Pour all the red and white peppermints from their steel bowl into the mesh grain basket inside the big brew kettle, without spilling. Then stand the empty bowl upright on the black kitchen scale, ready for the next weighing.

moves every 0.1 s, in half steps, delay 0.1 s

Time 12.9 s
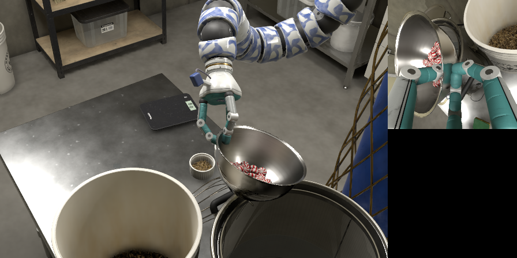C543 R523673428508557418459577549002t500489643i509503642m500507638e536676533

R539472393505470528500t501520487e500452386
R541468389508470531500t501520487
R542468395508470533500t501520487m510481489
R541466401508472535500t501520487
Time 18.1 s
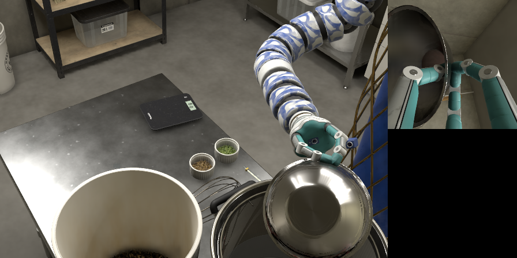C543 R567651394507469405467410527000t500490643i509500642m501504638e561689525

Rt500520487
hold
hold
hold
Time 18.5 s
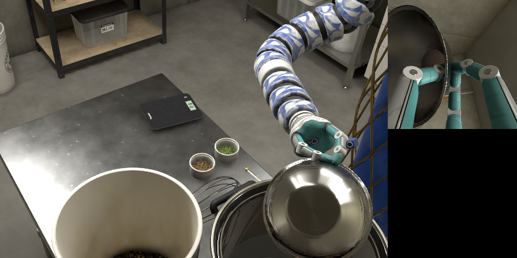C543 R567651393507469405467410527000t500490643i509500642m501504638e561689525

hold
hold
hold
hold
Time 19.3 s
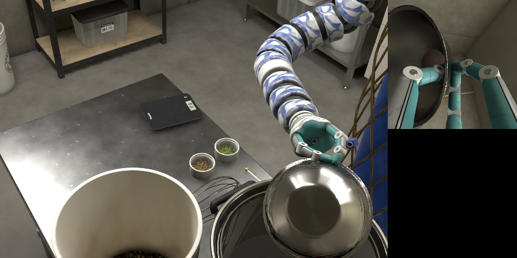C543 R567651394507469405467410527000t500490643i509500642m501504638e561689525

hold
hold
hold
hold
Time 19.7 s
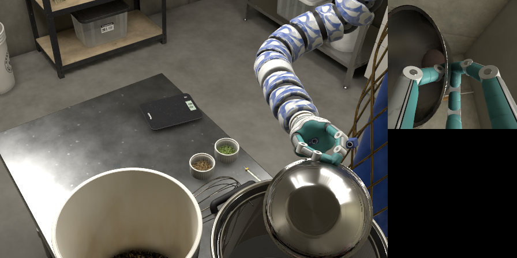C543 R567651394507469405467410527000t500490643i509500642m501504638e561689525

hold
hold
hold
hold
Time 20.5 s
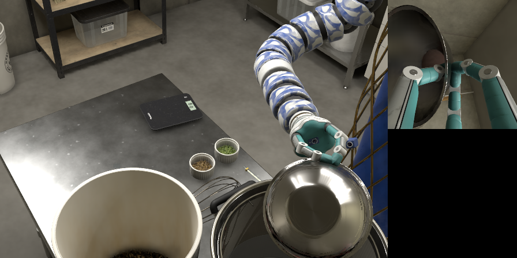C543 R567651394507469405467410527000t500490643i509500642m501504638e561689525

hold
hold
hold
hold
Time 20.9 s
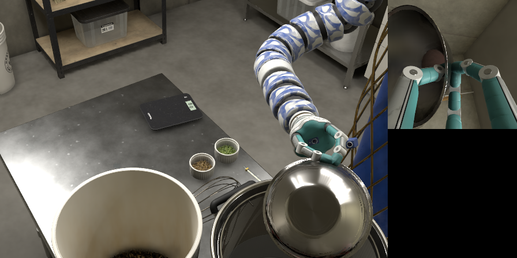C543 R567651394507469405467410527000t500490643i509500642m501504638e561689525

hold
hold
hold
hold
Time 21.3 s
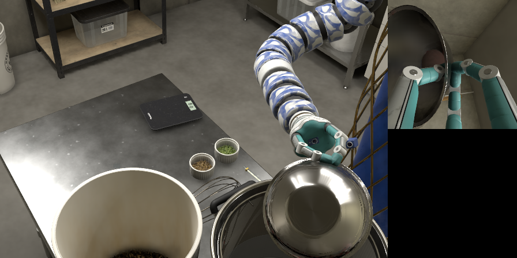C543 R567651394507469405467410527000t500490643i509500642m501504638e561689525

hold
hold
hold
hold
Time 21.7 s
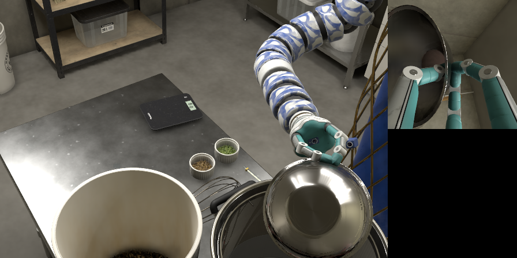C543 R567651394507469405467410527000t500490643i509500642m501504638e561689525

hold
hold
hold
hold
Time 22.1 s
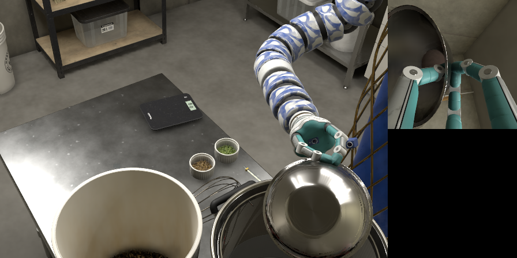C543 R567651394507469405467410527000t500490643i509500642m501504638e561689525

hold
hold
hold
R501496506
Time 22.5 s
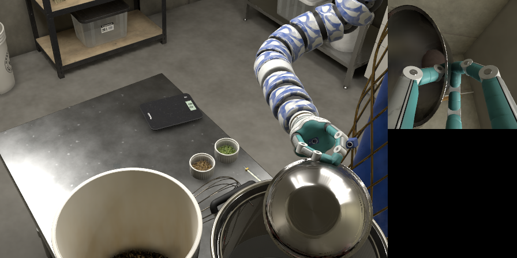C543 R567651394507469405467410527000t500490643i509500642m501504638e561689525

R496496513499500496500
R487494529500502488500
R479494542498504480500
R468492561499504474500
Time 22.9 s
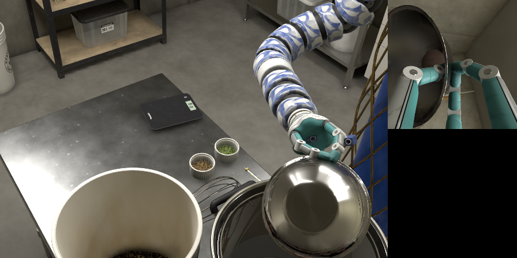C543 R566650396506469405464411527000t500490643i509500642m501504638e560690526

R461492574498504468500
R451492590497504460500
R447494601494506456500
R446498605494506454500e530538584
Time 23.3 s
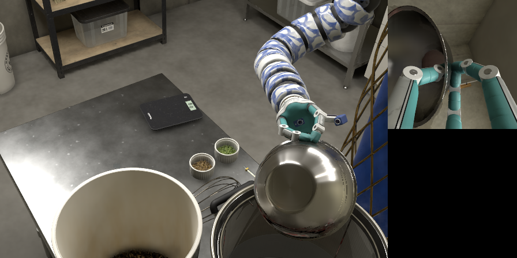C543 R559649408497468405449419529000t500490643i509500642m501504638e563696536

R444500608492506455500
R447502609490504455500
R445508610490506455500
R447514611488506455500
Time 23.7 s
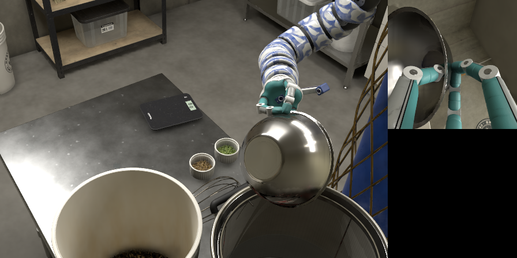C543 R548649427484468407430437534000t500490643i509500642m501504638e568702551

R447520613487506453500
R444528614487506453500
R444534614489508453500
R446544614492508455500
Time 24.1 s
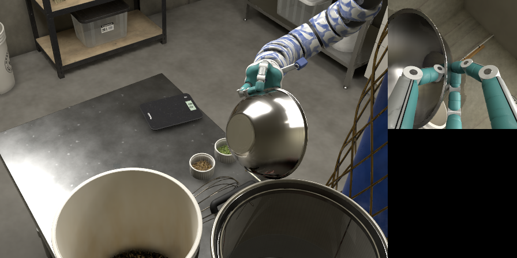C543 R538652447472468410417461540000t500490643i509500642m501504638e576706566

R449550611494508456500
R449556609494508456500t500520488m515485485
R448562605494510456500
R448568605496512458500
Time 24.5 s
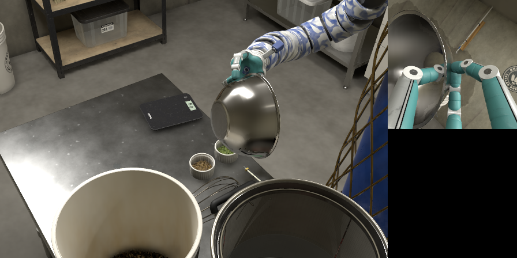C543 R528660466460474412412485545000t500490643i509500642m501505638e584707581

R452570602496512458500
R454572604496512458500
R456572602494514458500
R458572603494514458500e543480567
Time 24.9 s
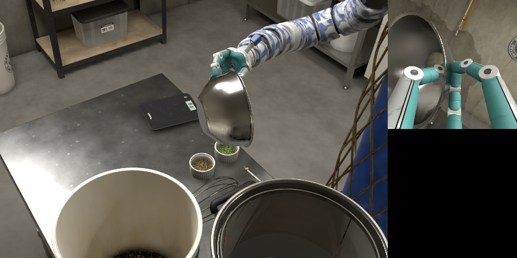C543 R519673485448484416414509551000t500491644i509500642m501505638e592705595

R460574603492516459500e543486557
R462576603492516459500t500520487e547496546
R464578602490518459500e552514529
R468578603490518459500e557522520
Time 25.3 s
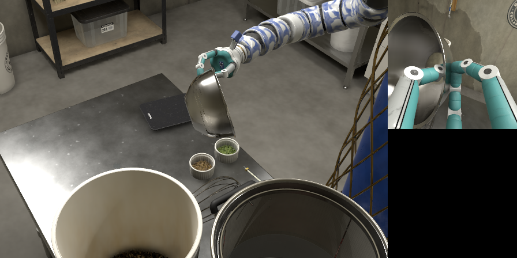C543 R510686503438495421424532557000t500491644i509500642m501505638e599702606

R472576603489520459500m514484485e553522515
R474578602489520459500
R474578602489522459500
R476580604487522460500
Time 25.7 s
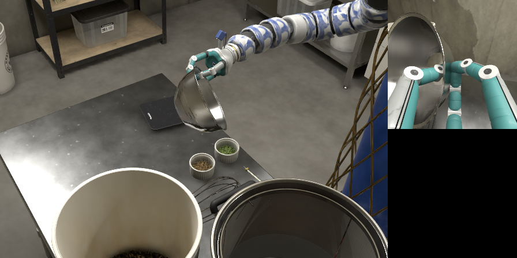C543 R504700522430506429441552562000t500491644i509500642m502505638e608706609

R478578604487524462500
R482576603485526462500
R485576598485526462500e522500522
R487576598485526462500e520500521
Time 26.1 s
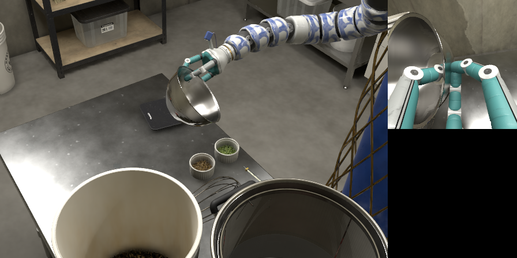C543 R500715540424518438464568564000t500491644i509500642m502505638e614709611

R489576597485526462500
R490578601485528464500m513483485
R492580601485528464500
R494580603485528464500
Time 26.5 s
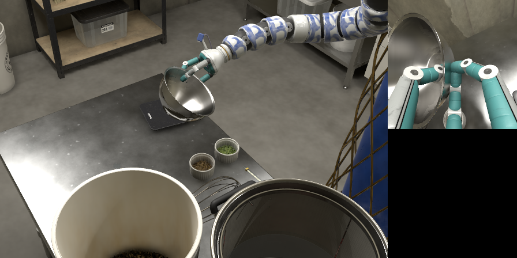C543 R497729558420530448491579560000t500491644i509500642m502505638e617710614

R496580602485528464500e505520503
R499580606487528464500
R499584606487528464500
R499580606490530465500
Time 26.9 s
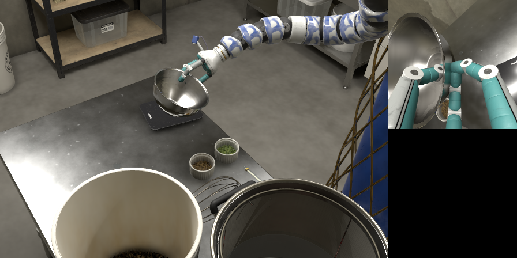C543 R496744576420543457517584552000t500490644i509500642m502505638e619713615

R497574606490532467500
R498572610494534469500
R496568613497536470500
R495560607501534471500e469494522
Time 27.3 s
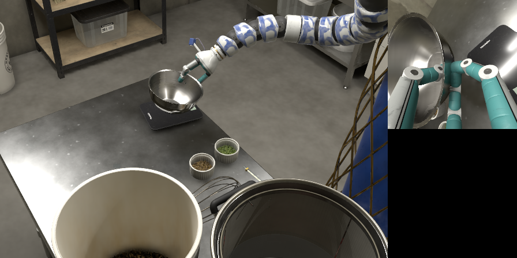C543 R496758596424556468543581541000t500490644i510500642m502505638e616715617

R494554599504532475500e467494520
R493550583504528479500t500520486
R493544562505522483500
R495532540504514489500
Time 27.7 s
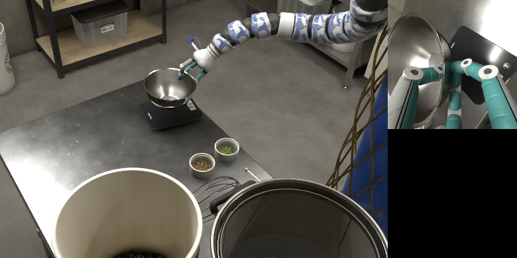C543 R495769614429568483562572531000t500490644i510500642m502505638e611715621

R496520523503508493500
R500510510
Rm512482485
R502500500500502500500m512482486
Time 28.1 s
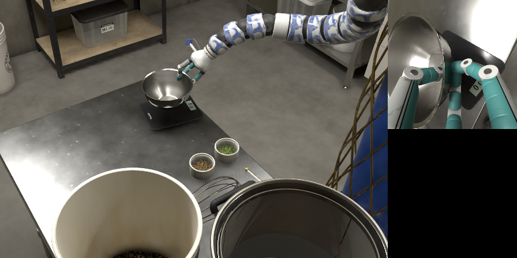C543 R494774620432572489567568528000t500490644i510500642m502505638e608716621

R502498500
hold
hold
R502504500
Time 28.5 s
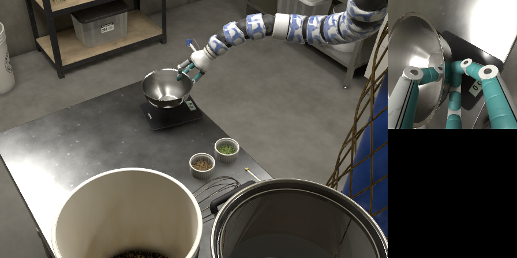C543 R494774620432572489568568528000t500490644i510500642m502505638e608716620

R502514502
R501530506496502503500
R502544510496504503500
R502550512496504503500
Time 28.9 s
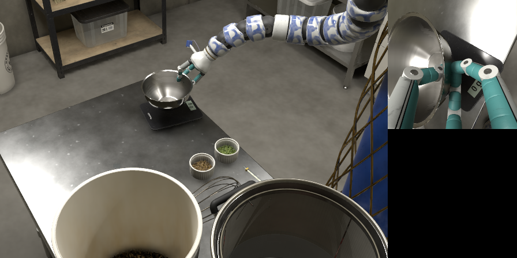C543 R494777621432572489568568527000t500490644i510500642m502505638e608717620

R501546508496504503500
R501536504
R503528504
R500520502m511481486
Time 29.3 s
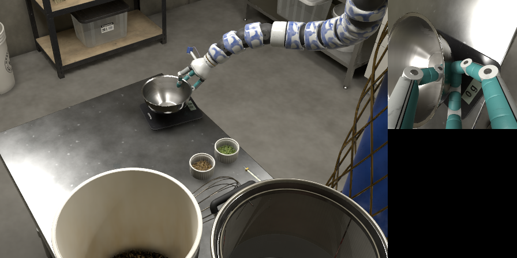C543 R494785623430571489567570524000t500490644i510500642m502505638e607722618

R500514500
R500508498
hold
hold
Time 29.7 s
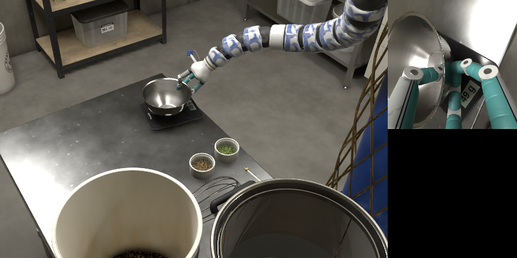C543 R494789623430571489567570524000t500490644i509500642m501505638e607723617

hold
hold
hold
hold
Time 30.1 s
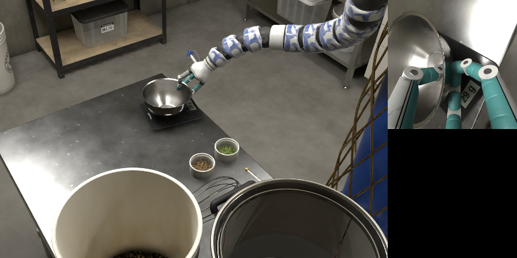C543 R494789623430571489567570524000t500490644i509499642m501505638e607723617

R500500498
hold
hold
hold
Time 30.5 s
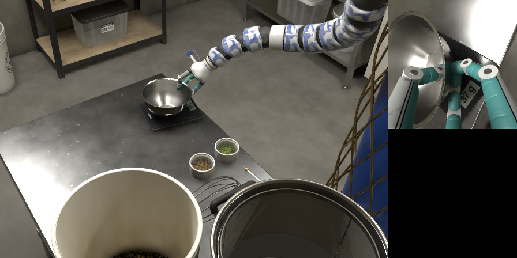C543 R494789623430571489567570524000t500490644i509499642m501504638e606723617

Rt500516490i480492486m511488490
R502500500t500506497i492497496m503495497
Rt500499500i501500500m499500500
Rt500497500i502502500m497502500
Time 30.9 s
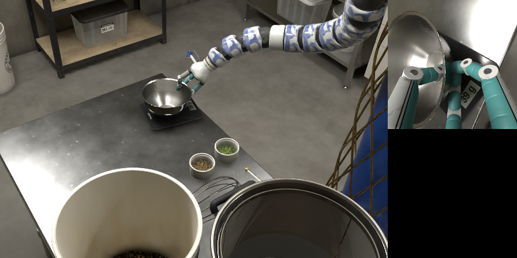C543 R493789623430571489567570524000t500490644i510499642m502505638e606723617

Rt500496500i504503500m496503501
Rt500481501i514512502m480509505
Rt500469501i525518504m468515508
Rt500463501i526520504m464517507
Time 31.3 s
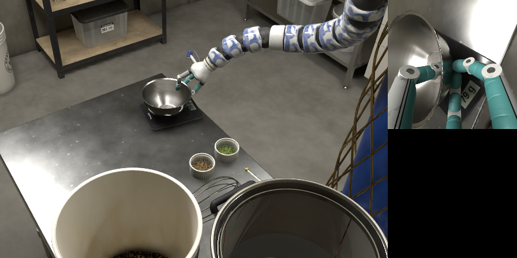C543 R494789623430571489567570524012t500483645i515503643m496508640e606723617

Rt500478501i519515502m467515504
Rt500492500i510509500m482507501
Ri505504500m493502500
Rt500502500
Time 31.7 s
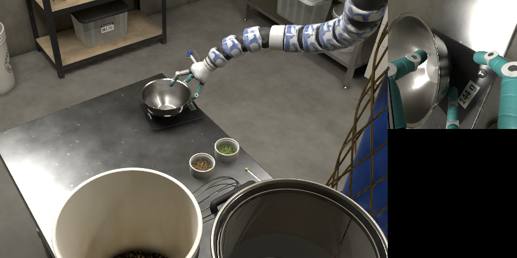C543 R494789623430571489567570524080t500450646i540523647m458525647e606723617

hold
R502498500
R502498502
R504498501
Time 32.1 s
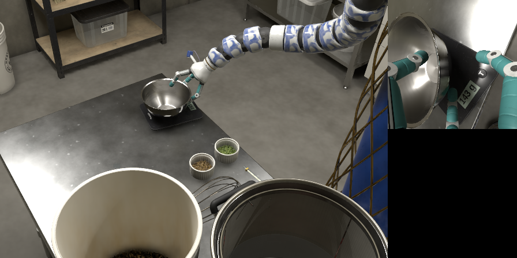C543 R494789623430571489567570524081t500452646i542524647m457525647e606723617

R505498503
R505498503
R505498503
R505498503
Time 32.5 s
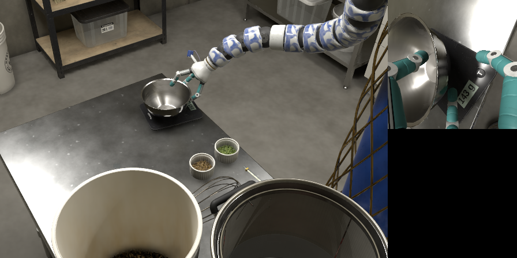C543 R494789624430571489567570524081t500452646i542524647m457525647e607723617

R507498503t500494500i505503500m495502500
R509494502t500489500i510506500m491505500
R512488500e508490511
R518478499e517486513
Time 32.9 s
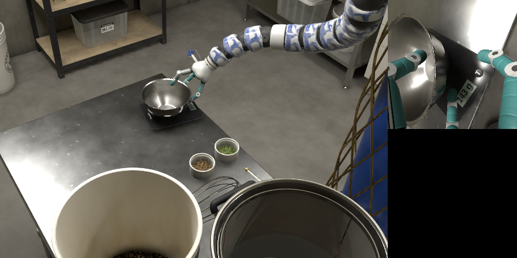C543 R495789624430571489567570524090t500447646i546526647m454526647e608723618

R524468496
R530458495t500499500
R533452494
R540444495
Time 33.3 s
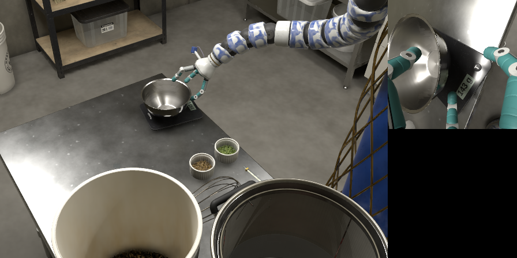C543 R498784624430571489567570524102t500441646i552530647m449530647e612720620

R544434494
R546428494
R547432491e550458515
R543442492
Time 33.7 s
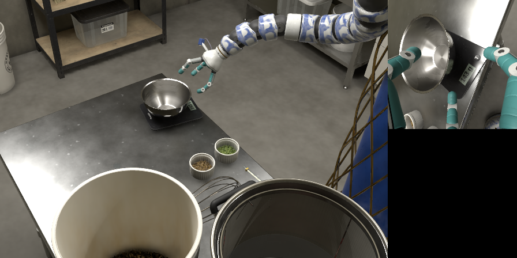C543 R505774624430571490567570524103t500441646i552530647m449530647e620714621

R535456492
R523468494
R516478497
hold
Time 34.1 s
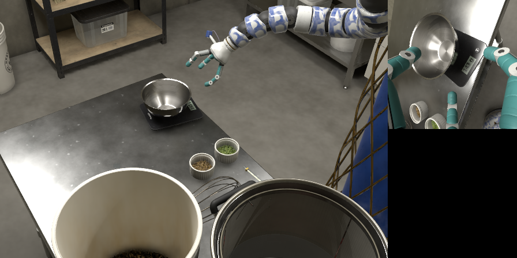C543 R512765622430571490567570524103t500441646i552530647m449530647e627709623

hold
hold
hold
hold
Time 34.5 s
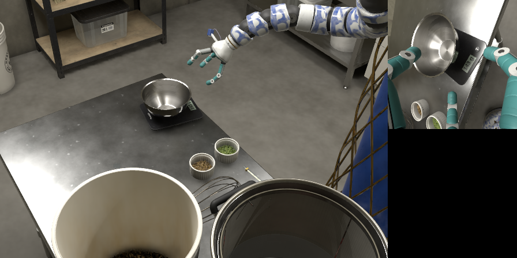C543 R513764622430571489567570524103t500441646i552530647m449530647e628708623

hold
hold
hold
hold
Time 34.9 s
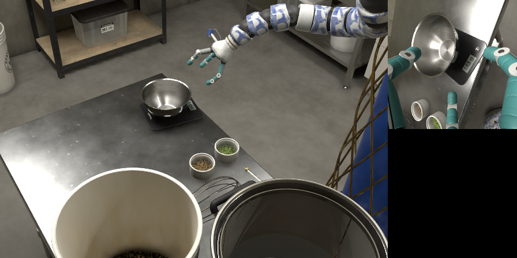C543 R513764622430571489567570524103t500441646i552530647m449530647e628708623

hold
hold
hold
hold
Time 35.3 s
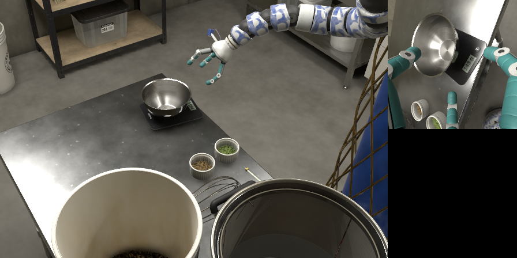C543 R513764622430571489567570524103t500441646i552530647m449530647e628708623

hold
hold
hold
hold
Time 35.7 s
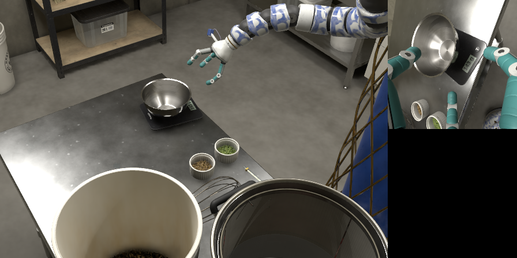C543 R513764622430571489567570524103t500441646i552530647m449530647e628708623

done
